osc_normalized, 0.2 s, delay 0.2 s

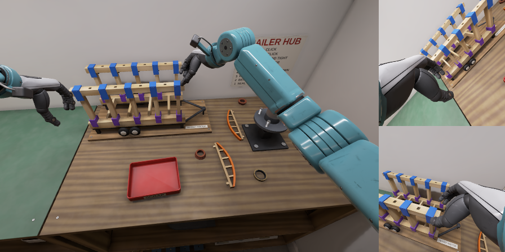R 655 51 262, -2 60 -80, 100 7 3, 50, tips 15 14 124, 21 80 126, 5 79 125. L 469 380 243, 0 0 -100, -100 0 0, 50, tips 15 -14 124, 22 -80 125, 4 -79 126. Base. Head 3 46. Camera 130 4 560, 70 4 -72, 5 -100 0

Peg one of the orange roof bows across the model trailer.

[0.000, -0.001, 0.123, 0.000, 0.000, 0.000, -0.05, 0.000, 0.000, 0.000, 0.000, 0.000, 0.000, 0.000, 0.000, 0.000, 0.000, 0.000, 0.000, 0.000, 0.000, 0.000, -0.05, 0.000, 0.000, 0.000, 0.000, 0.000, 0.000, 0.000, 0.000, 0.000, 0.000, 0.000, 0.000, 0.000, 0.000]
